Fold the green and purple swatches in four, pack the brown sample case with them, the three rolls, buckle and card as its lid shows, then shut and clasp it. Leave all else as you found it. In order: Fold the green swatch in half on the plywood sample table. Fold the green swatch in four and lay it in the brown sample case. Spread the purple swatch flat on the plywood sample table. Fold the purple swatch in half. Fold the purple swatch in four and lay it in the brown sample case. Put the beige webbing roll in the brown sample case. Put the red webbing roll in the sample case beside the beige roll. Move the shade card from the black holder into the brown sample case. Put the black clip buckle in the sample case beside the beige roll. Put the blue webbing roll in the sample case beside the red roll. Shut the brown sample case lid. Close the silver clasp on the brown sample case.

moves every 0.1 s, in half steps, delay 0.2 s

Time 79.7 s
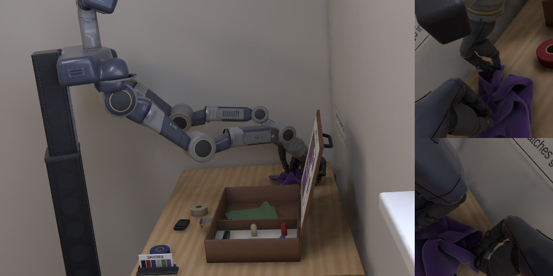C515 R580669708500600500592500539000t514534625i524550625m506548625r490540565l479539558e483615670 L564665734500600500413500549000t515463626i521449626m504449628r487453622l472451609e465610760

Rl500500498
R496498498r500500497l500500498 L498490500m501510495
R496484498l500501498 L498474500
R496466498r500501497l500501498 L498462502
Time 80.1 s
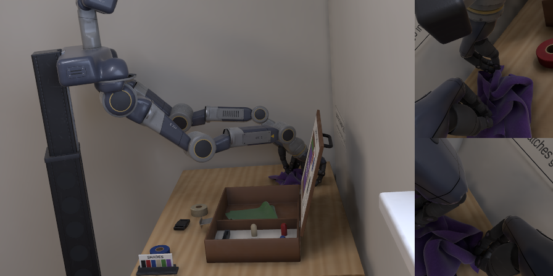C515 R580669708500600500592500539000t514536625i523550625m503548626r491540561l479539555e483615670 L564665734500600500413500549000t514463626i519450625m504449627r487453622l472451609e465610760

R496452500l500501498 L498452500
R496444500m502492495l500501498 L496446500
R496442500r499501499 L496446500
R498456500l500501499 L496460500
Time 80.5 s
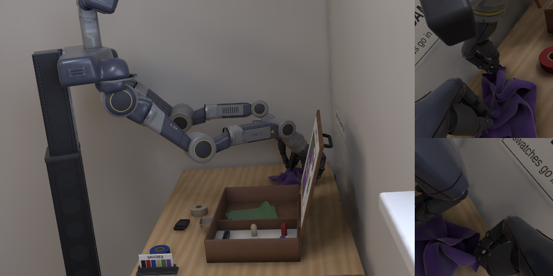C515 R580663708500600500592500539000t516542623i523549625m503547625r491541558l479540553e483615669 L564658735500600500413500549000t514463626i519450625m504450627r487453622l472451609e466610761

R498480500r499501499
R498494500r500501499 L498496500
R498498500r500502499 L498498500
hold
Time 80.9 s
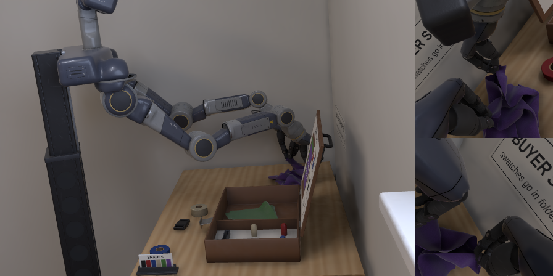C515 R580654708500600500592500539000t516543623i523549625m504547625r490542557l478542551e484614669 L564650734500600500413500549000t514463626i519450625m504450627r487453622l472451609e466609761

hold
hold
hold
hold
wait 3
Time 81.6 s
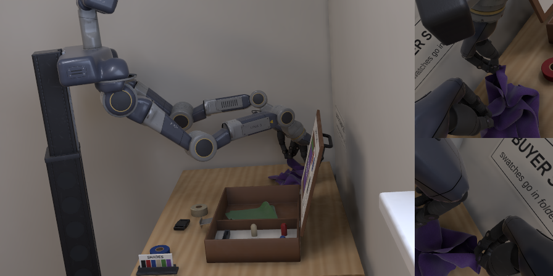C515 R580654708500600500592500539000t516543623i523549625m504547625r490543556l478542551e484614669 L564650734500600500413500549000t515463626i519450625m504451627r487453622l472451609e466609761

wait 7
R479464492503506490500 L489470509497494490500
R457430482504514482500 L481440516494490481500
R446414477502516478500 L472426520492488479500
R446412477502516476500 L472426522492488479500
R450416478502516478500 L476428522492488479500
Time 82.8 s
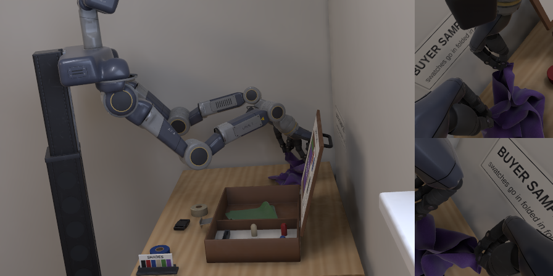C515 R575645706509600501594491532000t516543623i523549625m504547625r490543556l478542551e479620667 L562642736509600498411509545000t515463626i519450625m504451627r487453622l472451609e462614763

R450418478502518478500 L478430520492488477500
R446418477504518476500 L478428520492488477500
R442420477504518474500 L474426524492486475500
R438422475502520472500 L472426524490486473500
